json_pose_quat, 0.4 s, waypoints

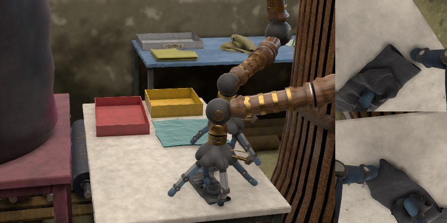R 282 1 20, 1 1 -100, 76 65 1, 73, tips 0 -44 177, 145 0 158, 0 49 177, -144 0 159. L 395 258 19, 0 -1 -100, -9 100 -1, 99, tips 0 57 179, 143 0 160, 0 -62 178, -145 0 158. Base. Camera 816 1563 808, -18 -92 -35, -98 19 1
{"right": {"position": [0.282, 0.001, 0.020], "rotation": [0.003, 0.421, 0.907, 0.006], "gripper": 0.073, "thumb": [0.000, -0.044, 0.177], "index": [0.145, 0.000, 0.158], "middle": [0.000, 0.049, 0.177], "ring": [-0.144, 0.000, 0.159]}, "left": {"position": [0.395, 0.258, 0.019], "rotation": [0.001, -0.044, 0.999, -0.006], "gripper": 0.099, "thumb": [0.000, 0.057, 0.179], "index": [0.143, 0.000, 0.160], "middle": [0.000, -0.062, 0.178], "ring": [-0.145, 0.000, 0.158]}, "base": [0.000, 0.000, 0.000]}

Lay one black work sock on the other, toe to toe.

{"right": {"position": [0.277, -0.003, 0.047], "rotation": [0.000, 0.421, 0.907, -0.001], "gripper": 0.074, "thumb": [0.000, -0.046, 0.179], "index": [0.146, 0.000, 0.157], "middle": [0.000, 0.048, 0.179], "ring": [-0.146, 0.000, 0.158]}, "left": {"position": [0.395, 0.256, 0.047], "rotation": [0.000, -0.044, 0.999, -0.001], "gripper": 0.077, "thumb": [0.000, 0.047, 0.179], "index": [0.146, 0.000, 0.157], "middle": [0.000, -0.049, 0.179], "ring": [-0.146, 0.000, 0.158]}}
